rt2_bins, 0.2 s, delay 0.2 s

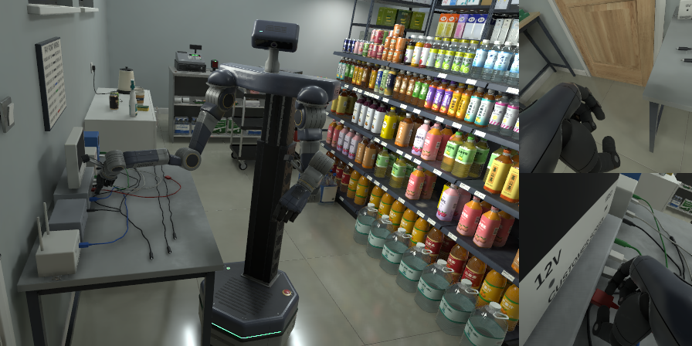R 487 -531 31, 22 -29 -93, -72 -69 5, 7, tips 17 32 106, 18 62 108, 7 45 62, -10 44 55, -22 42 51. L 438 270 155, 0 -34 -94, -100 0 0, 14, tips 17 -27 107, 17 -68 108, 6 -44 74, -10 -40 66, -22 -39 59. Base. Camera 1469 668 752, -84 -39 -37, -46 88 10

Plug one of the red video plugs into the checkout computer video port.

0 129 128 128 128 128 128 255 127 129 128 128 128 129 128 128 128 128 128 128 128 128 128 128 128 128 128 128 128 217 128 128 128 128 128 128 128 128 128 128 128 128 128 128 128 128 128 128
